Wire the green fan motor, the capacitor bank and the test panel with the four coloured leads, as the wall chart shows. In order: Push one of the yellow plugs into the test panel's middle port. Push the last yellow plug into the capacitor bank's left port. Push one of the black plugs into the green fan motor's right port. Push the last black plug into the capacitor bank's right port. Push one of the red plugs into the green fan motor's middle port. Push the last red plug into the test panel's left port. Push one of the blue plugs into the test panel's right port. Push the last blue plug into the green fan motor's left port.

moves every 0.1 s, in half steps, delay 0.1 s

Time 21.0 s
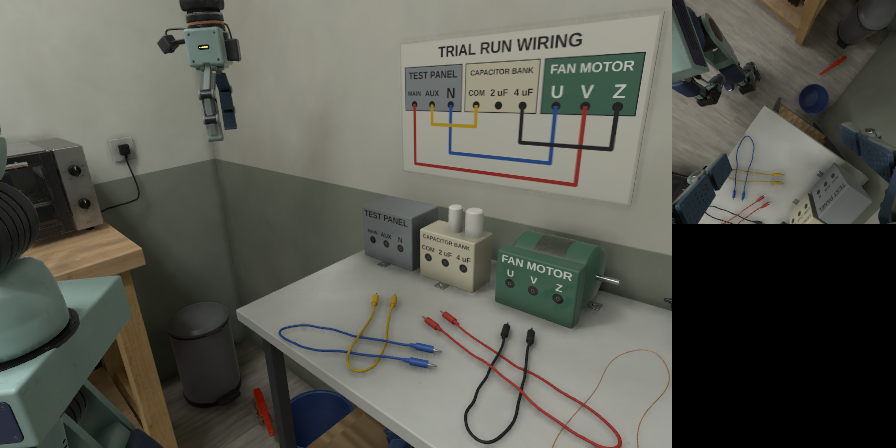C520 R448527454501600500495500600138e409449375

hold
B502498500
B509492500
B517484500
B525477500
B530472499
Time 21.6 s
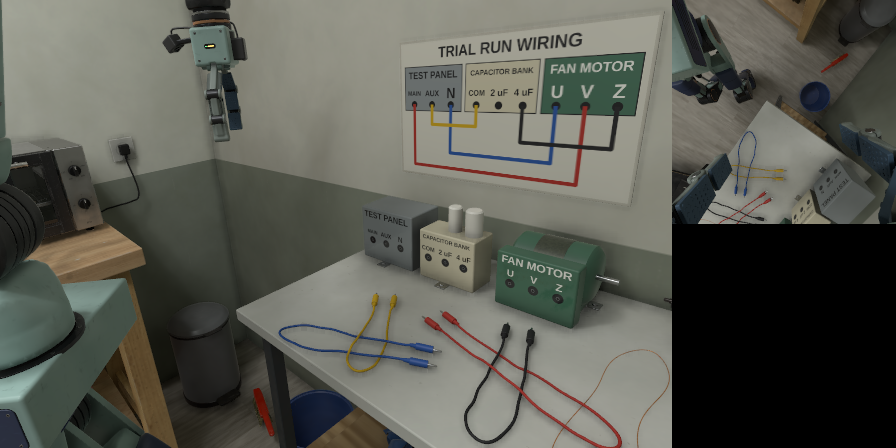C520 R453527449501600500495500600138e413449372

B533469499
B534468500
B532470500
B527475500
B520481500
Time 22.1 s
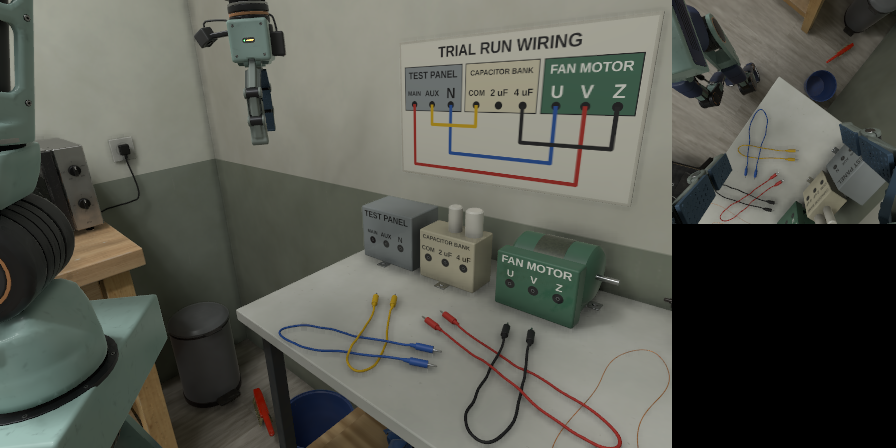C520 R472527434501600500495500600138e432449356

B512489500
B504496500
hold
hold
hold
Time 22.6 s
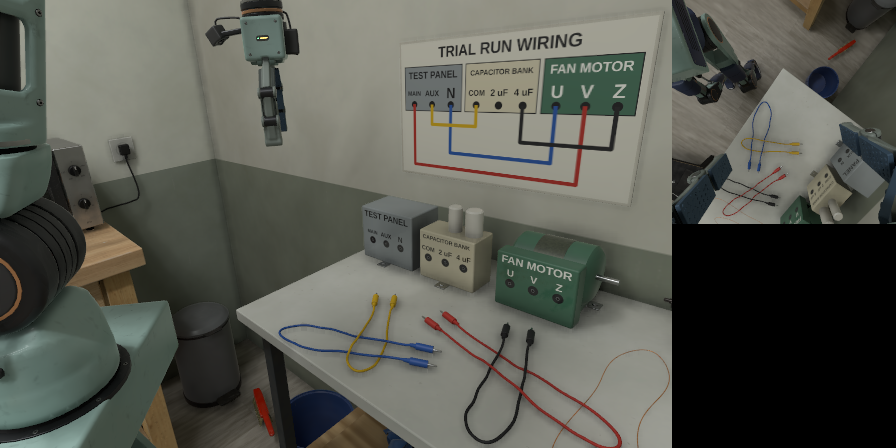C520 R476527430501600500495500600138e438449351

hold
hold
R508516501500490498460
R520534502500480498460
R536558502500466496460
R548580503503454494460
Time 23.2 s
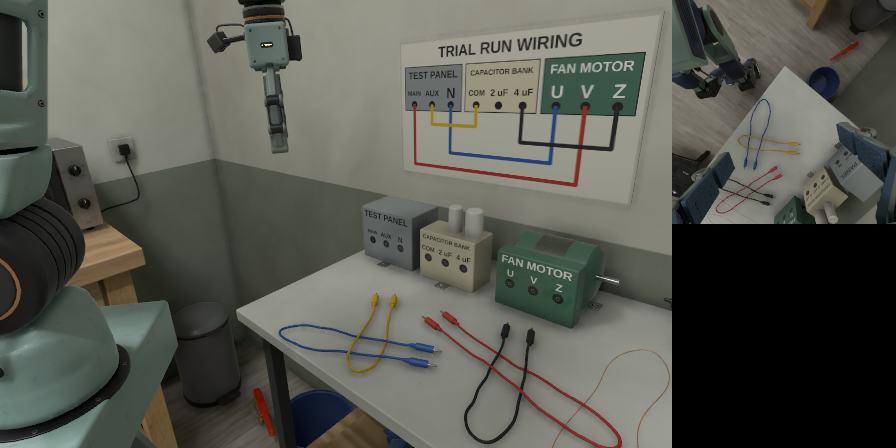C520 R478530430502600500488500599127e440450351

R552590503503446492460
R554592504505444492460
R554592502505446492460
R556592502505446494460
R556592502507444495466e575534496
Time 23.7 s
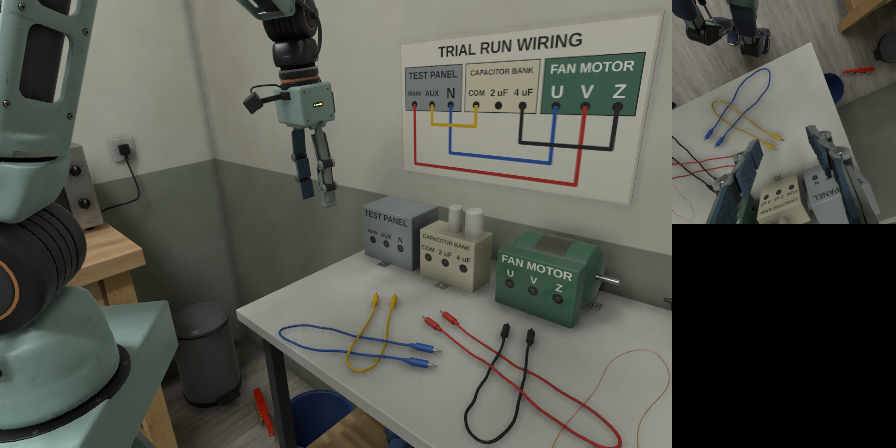C520 R492554431506600504443500582057e454454353

R556592502509444495500e577540492
R556590502509446495500e579546492
R556590504507446495500e579554492
R552592503507450495500e577560492
R544586503506458497500
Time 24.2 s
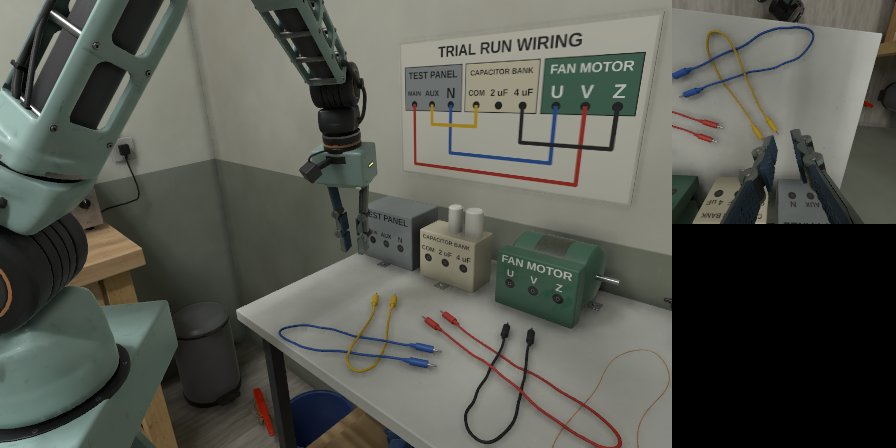C520 R507579432505599513409499542023e476467352

R528566499504474498500
R512542499502488498500
R504520500
R500506500
hold
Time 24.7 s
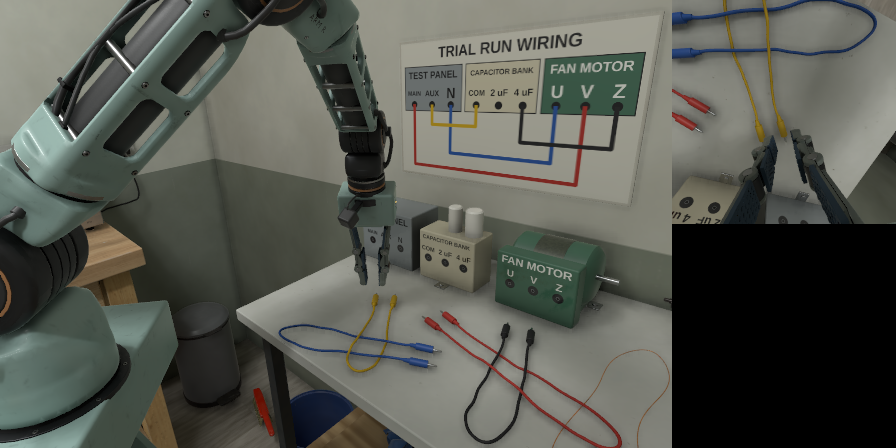C520 R514595432503599517402500521023e487477352

hold
hold
R500516500
R500534500
R500542500
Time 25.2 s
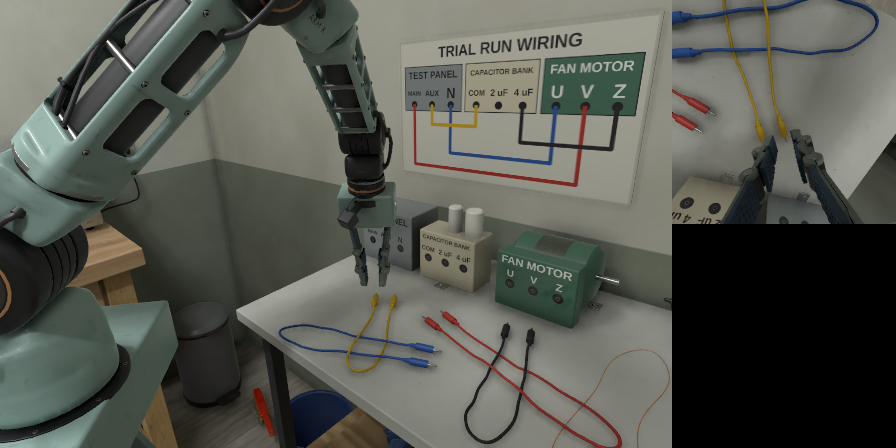C520 R514596432504599517402500521023e487477352

R500540500
R500530498
R500520500
R500510500
hold
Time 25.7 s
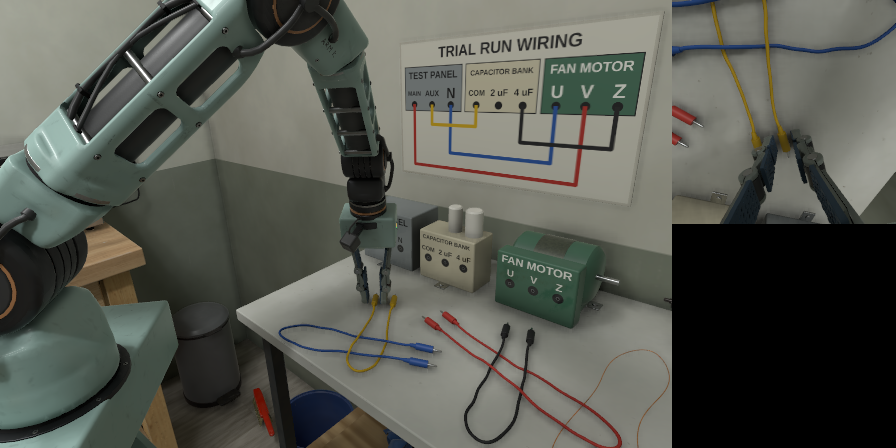C520 R514605432504599517402500521023e490481355

hold
R500500500500498500477
hold
hold
hold
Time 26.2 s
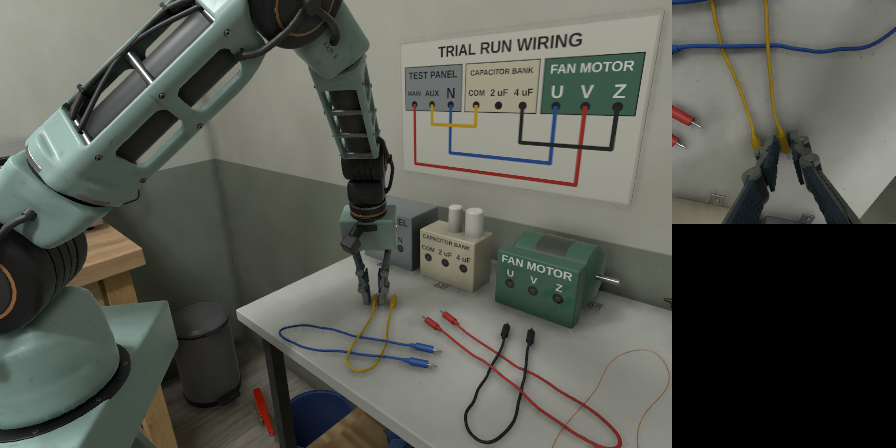C520 R514606432503599517402500521017e490482355

hold
hold
hold
hold
R500476500
R500452500500502500500
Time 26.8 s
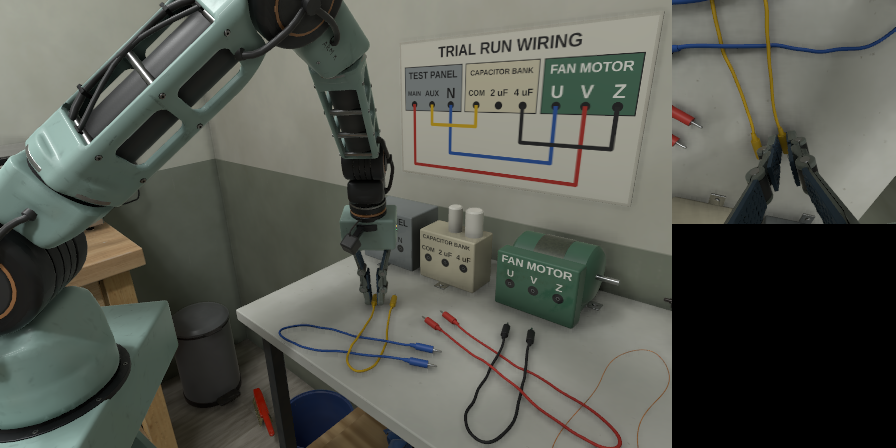C520 R514606432503599517402500521010e490482355

R499440506500506500500
R498442518500510500500
R498462536500518500500
R499482552500528500500e492502541
R502496562500532500500
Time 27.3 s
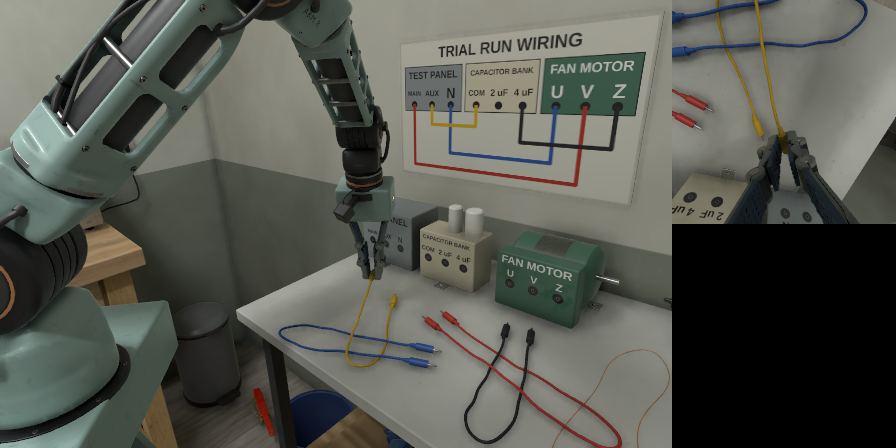C520 R514592436505598517404500529010e485476355

R503500565500534500500
R505500569500534500500
R507502569500534498500
R509502573500534498500
R511502573500532498500
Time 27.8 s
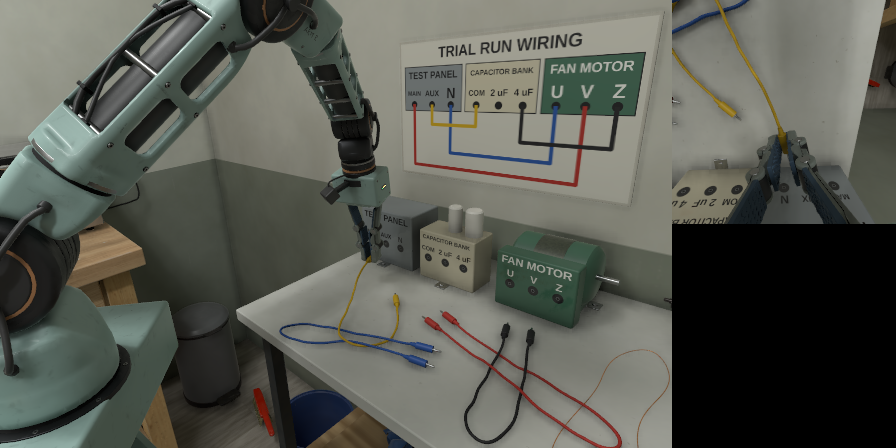C520 R515592454510599514418500557010e483480372

R512506564502528498500
R511512549502522498500
R507512529502512500500
R503508512500504500500
hold
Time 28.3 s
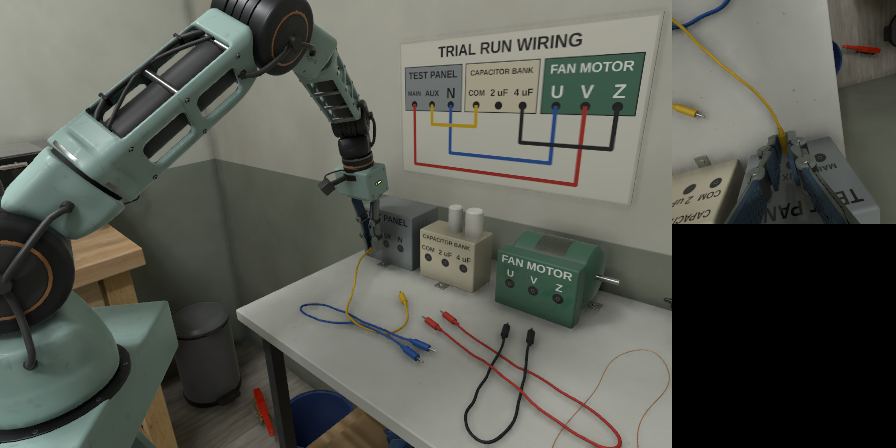C520 R517594469513599512433500574010e482488386

hold
hold
hold
hold
R506500505
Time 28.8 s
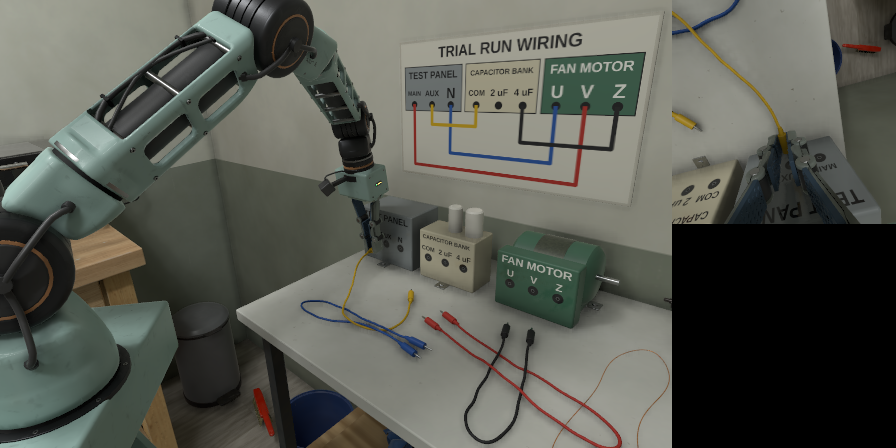C520 R517594469513598511433500575010e482488386

R509502509
R511502511
R511500511502500498500
R513500511
R513500513
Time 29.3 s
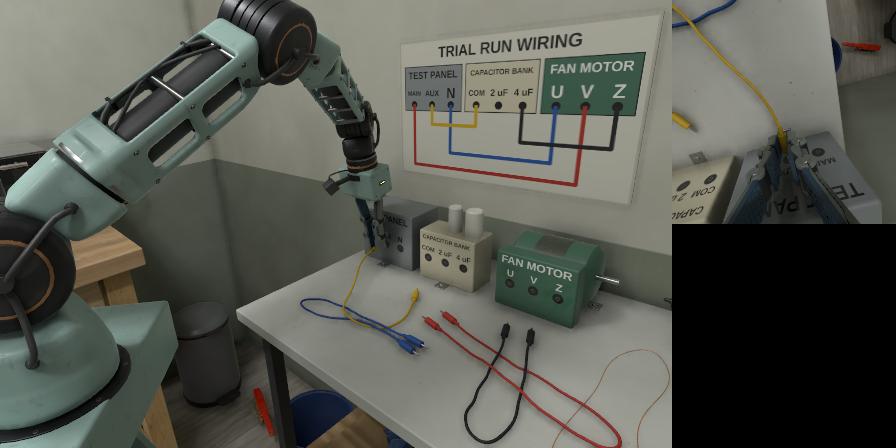C520 R520594471513598512434500575010e482491388

R513500513
R513498513502500498500
R515498514504500496500
R516496516507500495500
R520494520507500493500
